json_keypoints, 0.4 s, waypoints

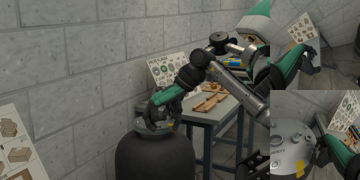R 470 -203 35, 0 0 -100, 55 -83 0, 13, tips 17 27 106, 17 66 108, 7 44 74, -10 40 66, -21 39 60. L 339 400 231, 0 -1 -100, -99 -17 1, 44, tips 15 -17 125, 24 -76 125, 6 -77 125, -10 -40 66, -22 -39 60. Base. Camera 113 1223 567, 34 -90 -26, -94 -35 -3
{"right": {"points": [469.7, -202.1, 155.2, 460.5, -188.9, 35.2, 478.6, -216.3, 35.3], "thumb": [17.2, 27.3, 106.1], "index": [17.3, 66.4, 108.3], "middle": [6.7, 43.9, 74.1], "ring": [-10.0, 40.3, 66.1], "little": [-21.5, 39.2, 59.7]}, "left": {"points": [339.7, 400.6, 351.2, 307.5, 394.1, 231.4, 370.8, 404.9, 231.0], "thumb": [15.1, -17.2, 124.5], "index": [23.8, -76.1, 125.4], "middle": [6.4, -76.7, 125.4], "ring": [-9.6, -40.4, 66.4], "little": [-21.7, -39.5, 59.6]}, "base": [0.0, 0.0, 0.000]}

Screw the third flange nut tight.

{"right": {"points": [469.8, -202.3, 152.7, 453.2, -199.8, 32.7, 485.9, -204.4, 32.6], "thumb": [17.1, 27.5, 106.9], "index": [17.8, 65.6, 108.2], "middle": [6.6, 44.0, 74.3], "ring": [-10.1, 40.2, 65.9], "little": [-21.3, 39.2, 59.8]}, "left": {"points": [339.5, 400.1, 351.4, 307.4, 393.8, 231.6, 370.6, 404.6, 231.2], "thumb": [15.1, -17.3, 124.5], "ring": [-9.6, -40.4, 66.5], "little": [-21.3, -39.5, 58.9]}, "base": [0.0, 0.2, 0.000]}
